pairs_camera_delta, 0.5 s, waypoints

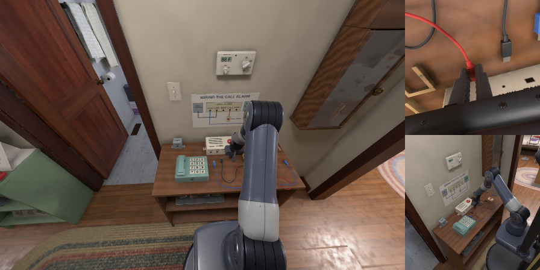R 194 146 915, -1 55 83, -100 3 -3, 11. Base. Head -3 44. Camera 788, 0 -72 -69

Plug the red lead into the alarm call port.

position x=-3 y=-4 z=+4 rotation rx=-0.1 ry=+0.0 rz=+0.0 grip=-11 | base forward=+0 left=+0 turn_left=+0.0
